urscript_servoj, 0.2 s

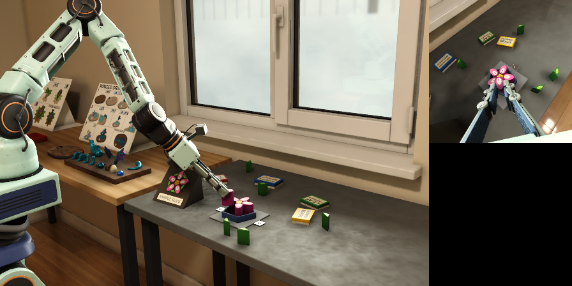R joints -11 47 -53 132 139 36 64, 458 -316 894, 51 -40 -76, -61 -79 0, 16. Torso joints 366. Base. Camera -398 -1093 1343, 71 66 -27, 67 -74 -4
servoj([-0.1897, 0.8134, -0.9267, 2.3009, 2.4279, 0.6226, 1.1138])
rq_move(226)
set_torso([0.366])
set_base([0.000, 0.000, 0.0000])

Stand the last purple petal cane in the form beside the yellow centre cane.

servoj([-0.1755, 0.8531, -0.9099, 2.2831, 2.4534, 0.6418, 1.1122])
rq_move(253)
set_base([0.000, 0.000, -0.0001])
